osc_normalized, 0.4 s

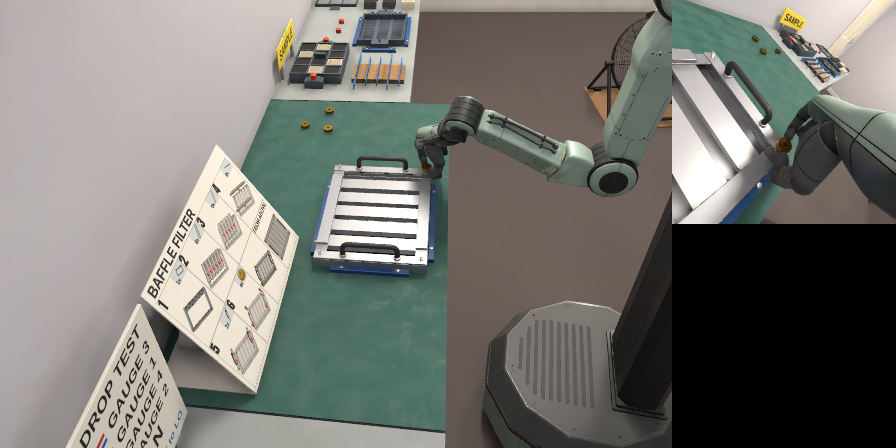R 513 -70 37, 1 0 -100, 50 -87 1, 13, tips 22 34 129, 23 80 132, 8 53 76, -13 51 67. Base. Camera 375 1149 976, 23 -70 -67, -96 -26 -6

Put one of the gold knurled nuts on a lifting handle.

[-0.024, 0.025, 0.059, 0.001, 0.008, 0.300, 0.46, -0.007, -0.076, 0.018, -0.015, 0.100, -0.002, 0.000, 0.002, 0.050, 0.000, -0.018, 0.054, 0.000, 0.000, 0.000]
